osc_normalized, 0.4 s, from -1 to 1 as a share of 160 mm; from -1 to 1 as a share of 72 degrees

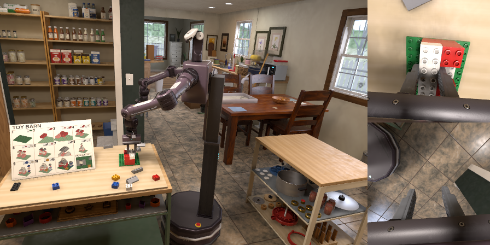R 507 -205 123, 0 0 -100, 96 -30 0, 44. L 366 412 75, 0 0 -100, 90 44 0, 30. Base. Camera -187 1721 789, 16 -93 -33, -98 -19 5

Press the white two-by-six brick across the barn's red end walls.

[0.003, -0.002, -0.002, 0.000, 0.000, 0.000, 0.21, -0.002, 0.004, 0.028, 0.000, 0.000, 0.000, 1.00, 0.000, 0.000, 0.000]
